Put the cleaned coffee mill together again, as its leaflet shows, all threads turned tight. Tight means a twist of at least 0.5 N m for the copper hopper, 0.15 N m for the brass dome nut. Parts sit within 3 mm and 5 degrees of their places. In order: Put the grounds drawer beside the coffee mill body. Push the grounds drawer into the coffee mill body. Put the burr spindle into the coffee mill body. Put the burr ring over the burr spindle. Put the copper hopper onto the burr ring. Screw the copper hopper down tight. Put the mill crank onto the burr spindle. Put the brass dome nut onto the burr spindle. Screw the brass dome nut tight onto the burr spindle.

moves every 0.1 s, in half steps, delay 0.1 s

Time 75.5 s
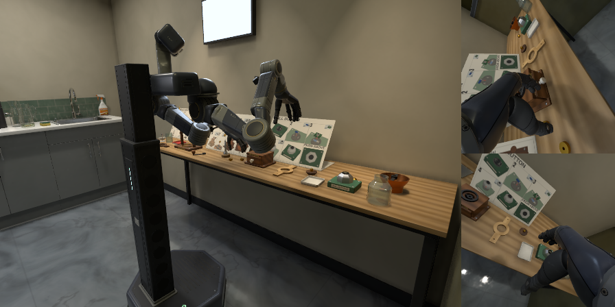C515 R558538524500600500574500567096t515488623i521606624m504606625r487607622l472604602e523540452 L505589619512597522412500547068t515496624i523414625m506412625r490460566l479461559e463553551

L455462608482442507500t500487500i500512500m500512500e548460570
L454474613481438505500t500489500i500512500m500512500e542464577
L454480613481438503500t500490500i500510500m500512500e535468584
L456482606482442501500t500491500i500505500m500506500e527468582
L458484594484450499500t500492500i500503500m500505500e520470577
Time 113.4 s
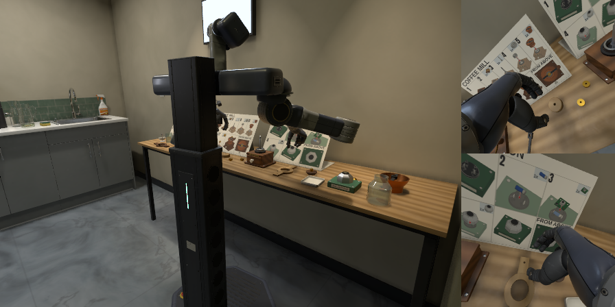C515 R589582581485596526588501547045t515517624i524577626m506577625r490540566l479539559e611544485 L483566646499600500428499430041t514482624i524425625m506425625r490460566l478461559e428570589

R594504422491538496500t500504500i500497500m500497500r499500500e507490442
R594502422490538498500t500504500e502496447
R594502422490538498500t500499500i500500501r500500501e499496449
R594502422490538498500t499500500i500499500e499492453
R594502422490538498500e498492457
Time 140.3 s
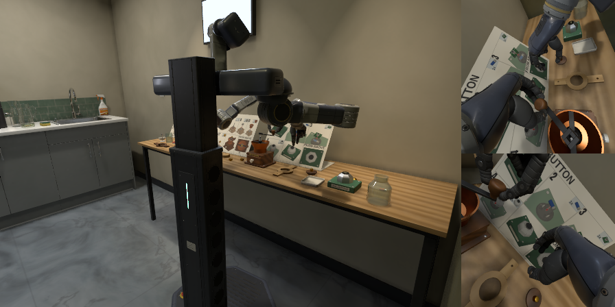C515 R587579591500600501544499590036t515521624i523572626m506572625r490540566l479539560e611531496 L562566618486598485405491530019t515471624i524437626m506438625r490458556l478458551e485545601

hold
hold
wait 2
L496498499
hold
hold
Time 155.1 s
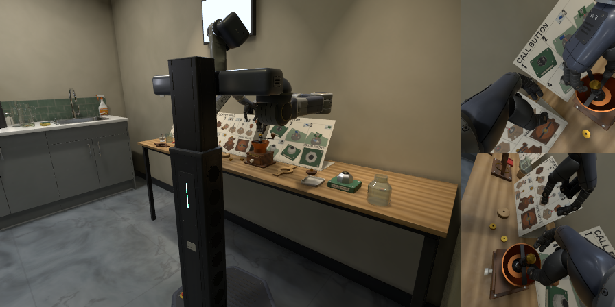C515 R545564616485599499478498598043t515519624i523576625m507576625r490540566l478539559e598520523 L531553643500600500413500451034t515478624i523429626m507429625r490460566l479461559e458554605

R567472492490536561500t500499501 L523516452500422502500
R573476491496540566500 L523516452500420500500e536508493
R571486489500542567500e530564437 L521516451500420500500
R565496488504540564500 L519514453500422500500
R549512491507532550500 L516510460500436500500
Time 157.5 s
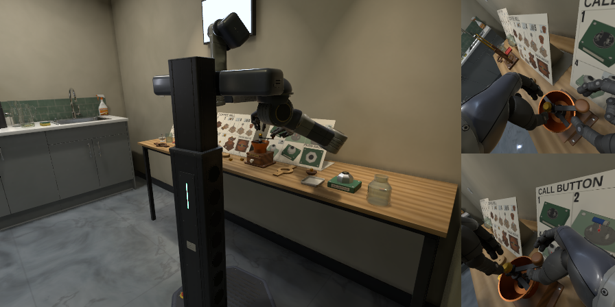C515 R562571617419550530534500594044t515518625i523576625m507576626r490540566l478539559e602556499 L543563617500600500548500412034t515478624i523429626m507429625r490460566l479461559e480515607

L498530498e502490498
L498534500e500486498
L498530500e500488498
L498516498e502494498
L498504498e504500499
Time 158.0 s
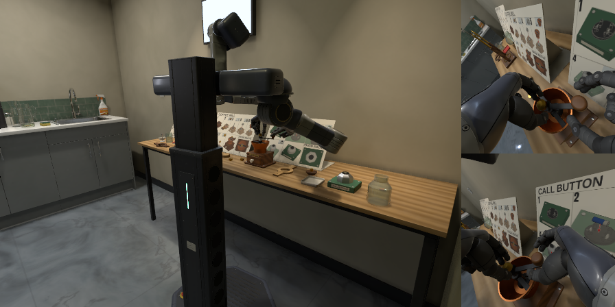C515 R562571617419550530534500594044t515518625i523576625m507576626r490540566l478539559e602556499 L543570617500600500548500412034t515478624i523429626m507429625r490460566l479461559e480513607

Le500500500
Lt500496500i501505500m500504500
Lt500490500m500510500
Lt500490500i500506500m500505500
Lt500495500i500506500m500505500
Lt500500499i500501500m500501500
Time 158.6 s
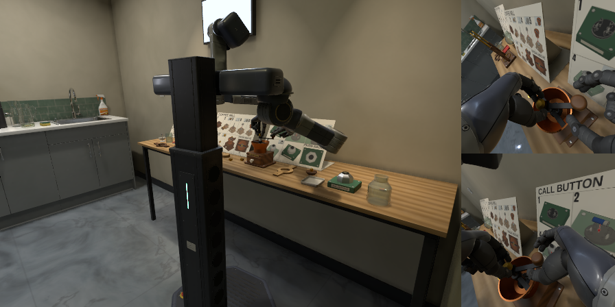C515 R562571617419550530534500594044t515518625i523576625m507576626r490540566l478539559e602556499 L543570617500600500548500412019t515470625i524435626m507435625r490460566l479461559e480512607

Lt500497499i500502499m500504499r500500499
Lt501491497i499503498m499505498r500500497l500500498
Lt500493498i499503499m500504498l501500497
Lt500495499i499502500m500503499r500500497
Lt500494499m500503499r500500497l501499497
Lt500493498i500504499m500504499r500500497
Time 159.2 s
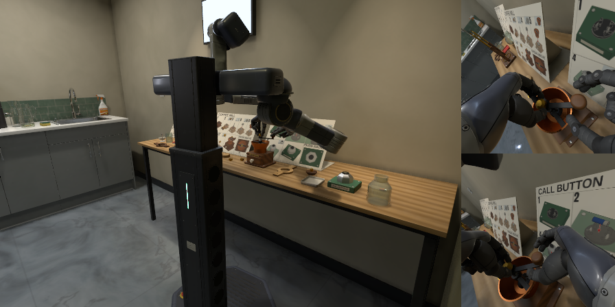C515 R562571617419550530534500594044t515518625i523576625m507576626r490540566l478539559e602556499 L543570617500600500548500412018t515469624i523436625m506437625r490460563l479461556e480512607

Lr500500497l500500498
Lt500491497i499505498m500506498r500499497l500500498
Lt500491498i499504499l500500498
Lr500499497l500499498
L498496498
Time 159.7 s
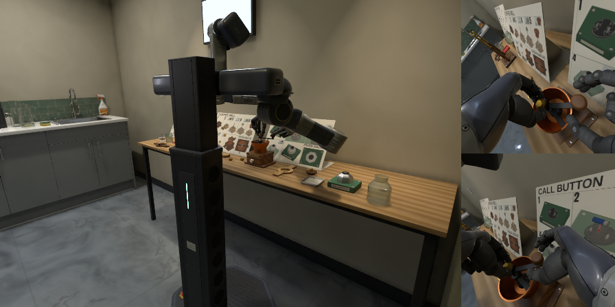C515 R562571617419550530534500594044t515518625i523576625m507576626r490540566l478539559e602556499 L543570617500600500548500412017t515469624i524437625m506438625r490459558l479460553e480512607

hold
L498496500r500499499l500499499
hold
hold
R498498500t500505500i500496500m499495500 L498496498500542500500r499499499l500499500e469464504
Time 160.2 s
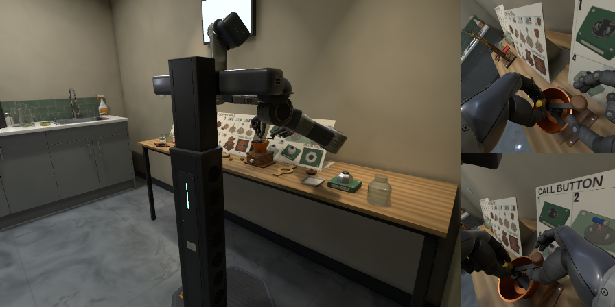C515 R562571617419550530534500594044t515518625i523576625m507576626r490540566l478539559e602556499 L543570617500600500548500412017t515469624i524437625m506438625r490458557l478459551e480512607

R498498502500498500500t500506500i500495500 L498498498500584500500
R498498502500496500500m500494500 L496498497500598498500
R497498504t500501499i500501500m500499499 L498498500500598498500t501490497i499505499r500499499
R497498504500498500500t500504499i500499500m500499499r500500499 L498498500500600500500t501488496i499506498m500507497
R500498502500498500500t500509498i500497500m500497499r500500497l501500497 L498498498500600500500t501487496e401512506
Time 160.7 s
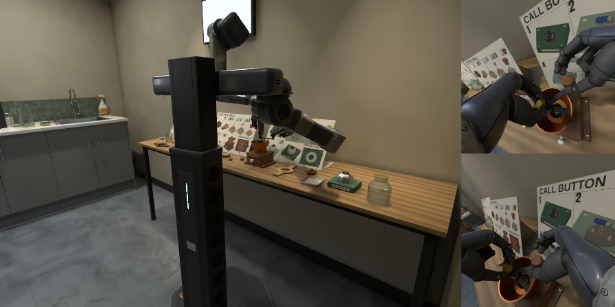C515 R561571618418550528532500595035t516522624i523573625m506571625r490540566l478539559e601556501 L542570617499600500464500407016t516469624i524437625m506438625r490457556l478458551e457509611

R500498502500498500500t501514497i500494499m500495499 L498496498500594498500i499506498
R500498502500498500500m500495499r500500497 L498496498498588498500t500487496
R500498500500496500500t499495501i500500501m500501501r500500499 L500496498498584500500e445534498
R500498500t498492502i500502501m500502501r500500502l500500502 L500496498500580500500
R500498500t498491502r500500502 L500496498500578498500
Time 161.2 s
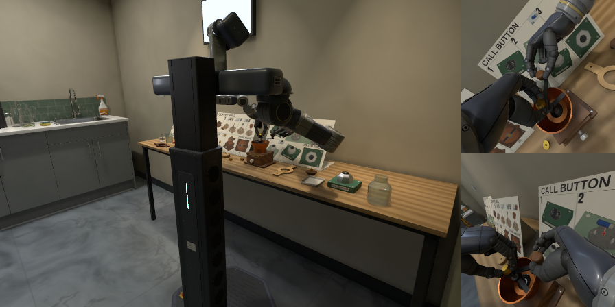C515 R561571619417550526530501595028t515526624i523569626m506569625r490540563l479539557e601556503 L542570617499600500407499463016t516468624i524437625m506438625r490457556l478458551e440516611

R498498500502498500500r500500502 L500498498500578498500
R498498500t500499500r500500502l500500501 L500498498500580500500t500488497
R498500500500498500500t500502500r500500501l500500501 L500496498500586500500t500494498i500503499m500503499
R500500500 L498498498500594500500t500501500i500499500m500499500
R501500486500508500500t500503500 L499498496500548500500t500502500i500498500m500498500
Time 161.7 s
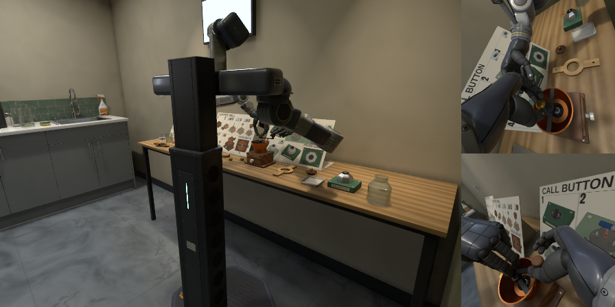C515 R561571620417550525528500596032t515522625i523570626m506570625r490540566l479539559e600556504 L542570617500600500408500540017t516469624i524436625m506437625r490457556l478458551e446530612

R501500464500526498500t500503499 L499496496500470500500t500503500i500497500m500497500e478482498
R496498446500536498500 L496496497502422500500t500503500i500496500m500496500e454454497
R486496446500532500500t500500499e530480440 L497498495502418500500m500497500
R482500456500528502500t500499500m500499500e510504457 L499500496500428500500t500502500i500499500m500498500r500501502l500501501
R482500464500528502500 L502500500500432498500t499501500r500503503l501502505
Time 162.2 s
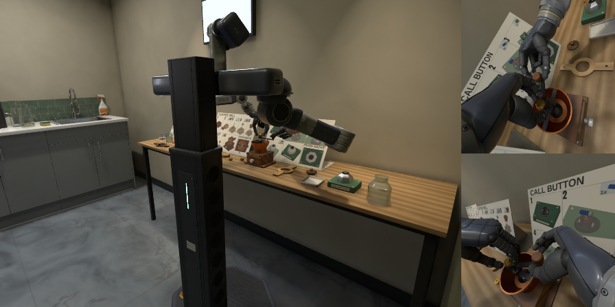C515 R560571609427550546553500585030t515525624i523570626m506570625r490540566l479539559e606554488 L542570617499600500401499489026t516473624i524432625m506433625r490457556l478458551e439519611

R476502465498528502500 L500502500500428500500t499501500m500499500r500502506l500501503e510474500
R470498464500532500500e435604479 L499500496500422500500i500499500r500501504l501501505e526522505
R468498463500534498500e417608488 L501496496500418500500l501501504e543560508
R460498466500540500500e408594503 L500498498500404500500r500500502e572564507
R447502470498546500500e403580520 L500500498500390500500t500497500i500503500m500503500r500500505l500501503
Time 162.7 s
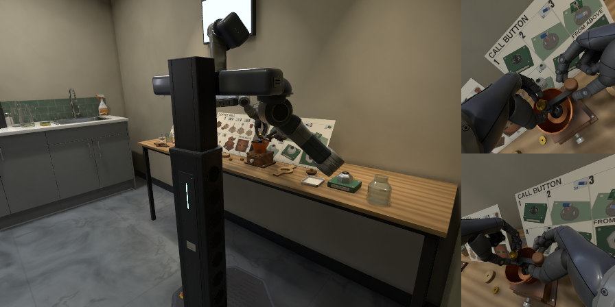C515 R552571601444550566577500564031t515524624i523570626m506569625r490540566l479539559e589578483 L542570617500600499435499424027t515474624i524432625m506432625r490459562l479461558e448525612

R439502476498548500500e406560543 L500500498502384500500t500495500i500504500m500505500l500500502
R440502485500544500500e428534556 L498498498502394502500i500504500
R483502495500512500500e479510516 L498500498500470502500t500496500i500504500m500505500
R533502506498474498500e535486468 L498500498500560502500t500499500i499500500m500501500
R556500517500458498500e573460457 L496500499500602502500t501493498i499502499m500503498r500500498l501500498
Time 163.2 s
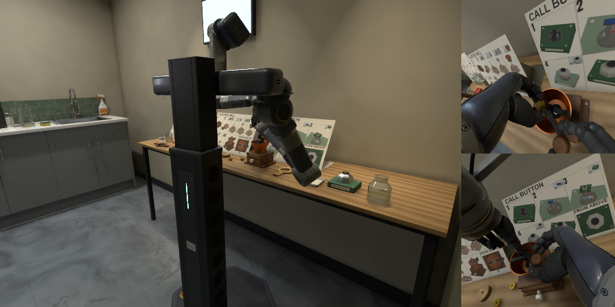C515 R547571599457550575587500550031t515524624i523570626m506569625r490540566l479539559e578586487 L543570617500600500473500404019t515471625i524437625m506437626r490459566l478461560e459525612

R557500523500454500500e591436470 L496500497500608502500t501488496i499504498m500504497r500500497
R551500530500456500500e594420487 L498500498500602500500t500486496m499506498l501500497e418514493
R542500534500460500500t500501500e589408505 L500498500500594498500i499506499r500500497l501500497
R536500535500464500500e578398517 L500498500498588498500m500506498r500500497
R532498537500468500500e558408529 L500498500498582498500r500500497l500500498
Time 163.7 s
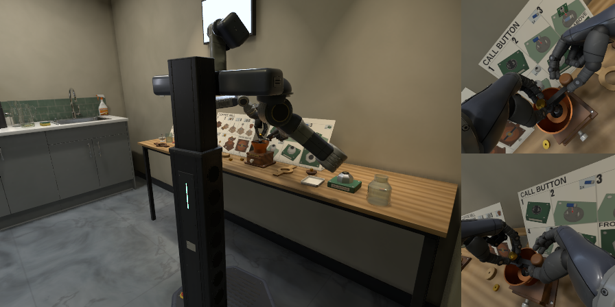C515 R557572606432550553561501579031t515523624i523570626m506569625r490540566l479539559e601564485 L542570617499600500407499463016t516469624i523437625m506438625r490460562l479461556e440528611

R527496540500470500500e529438540 L500498500498578498500t499488496r500500497l500500498
R520496543500470500500t500502500e503476549 L498498500500578498500t499490497i500504498m500504498
R513496547502466500500e484498564 L500498498500584500500t499496499i500502499m500502499r500499500l501500500
R504498552502462500500 L500498498500592500500t500501500i500499500m500499500r500500502l500500501
R499496528 L500498498498554500500t500502500i500498500m500498500
